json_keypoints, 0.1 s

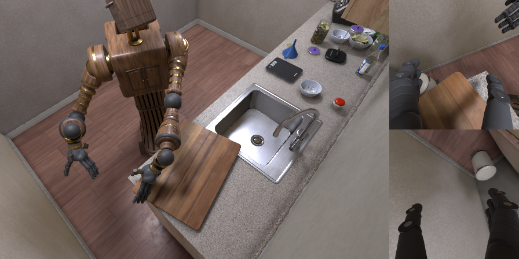R 598 -430 47, 56 -18 -81, 31 95 0, 126, tips 0 -75 145, 23 74 147, 0 74 147, -23 74 147. L 755 -166 63, 13 -74 -67, -99 -8 -10, 126, tips 0 76 145, 23 -74 147, 0 -74 147, -23 -74 147. Camera 1184 12 1098, -53 15 -83, 29 96 -1
{"right": {"points": [531.5, -407.9, 144.1, 575.7, -499.1, 46.8, 620.6, -360.1, 46.6], "thumb": [0.0, -75.3, 145.1], "index": [23.0, 73.7, 146.7], "middle": [0.0, 73.7, 146.7], "ring": [-23.0, 73.7, 146.7]}, "left": {"points": [739.5, -77.3, 143.2, 682.1, -171.1, 55.9, 827.0, -159.9, 70.8], "thumb": [0.0, 75.7, 144.9], "index": [23.0, -74.1, 146.5], "middle": [0.0, -74.1, 146.5], "ring": [-23.0, -74.1, 146.5]}}

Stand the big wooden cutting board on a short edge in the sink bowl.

{"right": {"points": [531.5, -408.1, 143.5, 575.6, -499.3, 46.2, 620.6, -360.3, 46.0]}, "left": {"points": [740.7, -78.7, 138.2, 683.4, -172.6, 50.8, 828.3, -161.3, 65.8]}}
